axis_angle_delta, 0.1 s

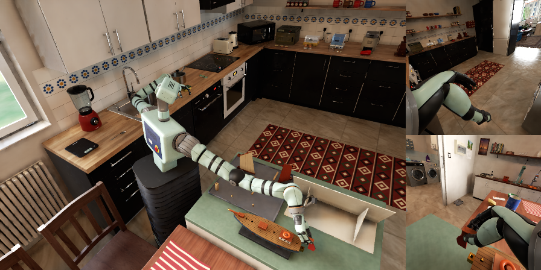R 214 -915 165, 24 -53 -81, -90 -44 3, 9, tips 13 28 105, 18 50 106, 3 49 106. L 403 401 299, 0 -57 -82, -100 0 0, 62, tips 13 -2 105, 20 -77 106, 5 -77 106. Base. Camera -430 -1172 1164, 42 69 -58, 82 -56 -7

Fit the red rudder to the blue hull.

right position: -0.1 0.1 -2.8; rotation: -0.91 -0.37 0.17 0.2; gripper: 0.0; thumb: -0.1 1.5 -0.5; index: 0.0 -0.6 -0.2; middle: 0.0 -1.0 -0.5
left position: 0.0 0.0 0.0; rotation: -0.50 -0.86 0.15 0.1; gripper: 6.3; thumb: 0.0 0.0 0.0; index: 0.0 0.0 0.0; middle: 0.0 0.0 0.0
base: 0.0 0.0 0.0
